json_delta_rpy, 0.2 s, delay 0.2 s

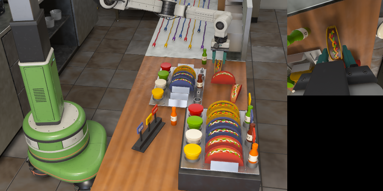R 927 -60 884, 0 0 -100, 97 -25 0, 46. Base. Camera 527 -1855 1917, -1 82 -57, 100 -2 -4

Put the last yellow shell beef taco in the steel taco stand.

{"arm": {"position": {"x": -0.6, "y": -0.4, "z": -0.7}, "rotation": {"roll": 0.0, "pitch": 0.1, "yaw": 0.1}, "grip": 0.42}}
